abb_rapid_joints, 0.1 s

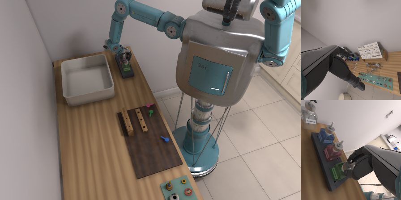R joints 6 104 -87 89 -64 48 -18, -37 -633 125, 0 0 -100, -98 21 0, 26, tips 15 27 124, 24 68 125, 6 68 124. L joints 152 -8 -61 19 67 -110 27, 415 60 867, 19 0 -98, -98 0 -19, 96, tips 15 12 123, 21 -106 124, 4 -106 125. Torso joints 435. Base. Camera 1007 134 1133, -59 -31 -75, -47 88 0
T_ROB_R: MoveAbsJ [6.2,103.7,-86.7,88.6,-64.5,48.3,-18.2], vmax, fine, tool0;
T_ROB_R: g_MoveTo 26.3;
T_ROB_R: Set_thumb [14.7,27.0,123.7];
T_ROB_R: Set_index [23.8,68.3,124.8];
T_ROB_R: Set_middle [5.9,68.2,124.2];
T_ROB_L: MoveAbsJ [152.5,-8.4,-60.6,19.5,67.5,-110.2,27.0], vmax, fine, tool0;
T_ROB_L: g_MoveTo 96.0;
T_ROB_L: Set_thumb [15.2,12.0,123.1];
T_ROB_L: Set_index [21.2,-105.7,124.2];
T_ROB_L: Set_middle [4.1,-106.2,125.3];
Set_torso [435.4];
Set_base [0.0,0.0,0.0];

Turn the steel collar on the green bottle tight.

T_ROB_R: MoveAbsJ [8.8,100.2,-90.8,76.1,-41.1,57.3,-19.4], vmax, fine, tool0;
T_ROB_R: g_MoveTo 11.4;
T_ROB_R: Set_thumb [18.3,50.0,116.6];
T_ROB_R: Set_index [22.5,54.3,122.0];
T_ROB_R: Set_middle [5.7,57.4,121.2];
